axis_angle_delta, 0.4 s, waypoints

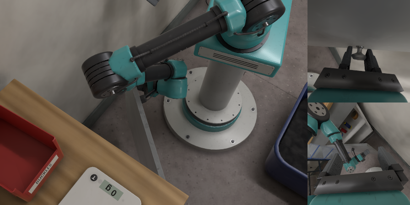R 368 140 862, 30 77 -56, 71 -57 -40, 94. L 351 280 533, 91 -11 -40, 31 -47 83, 34. Camera 105 949 1653, 11 -47 -88, -95 -31 4

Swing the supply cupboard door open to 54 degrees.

right position: 0.0 0.0 0.0
left position: -8.3 -3.8 -0.3; rotation: -0.01 0.07 -1.00 9.4; gripper: 0.0
